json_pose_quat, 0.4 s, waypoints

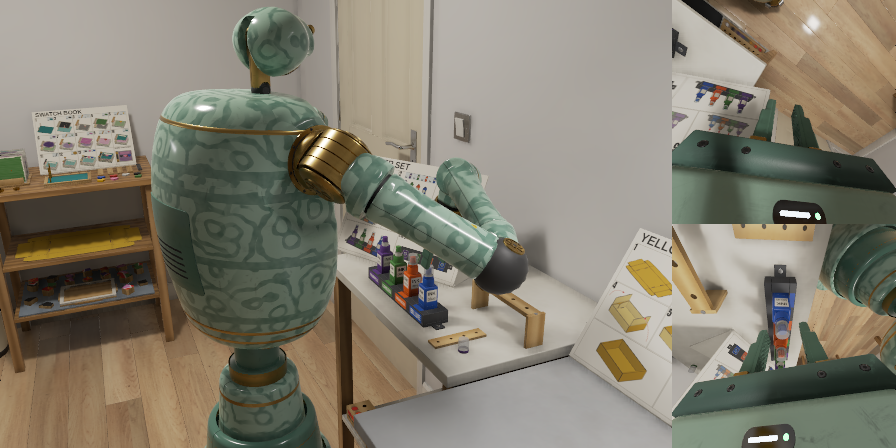R 372 -159 156, 1 31 -95, -100 0 -1, 42. L 420 379 177, 0 -1 -100, -14 99 -1, 24. Base. Camera -541 -1064 691, 55 77 -33, 81 -59 -3
{"right": {"position": [0.372, -0.159, 0.156], "rotation": [0.115, -0.700, 0.697, 0.107], "gripper": 0.042}, "left": {"position": [0.420, 0.379, 0.177], "rotation": [0.001, 0.072, -0.997, 0.006], "gripper": 0.024}, "base": [0.000, 0.000, 0.000]}

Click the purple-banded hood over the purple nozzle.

{"right": {"position": [0.344, -0.271, 0.098], "rotation": [0.032, -0.709, 0.704, 0.022]}}
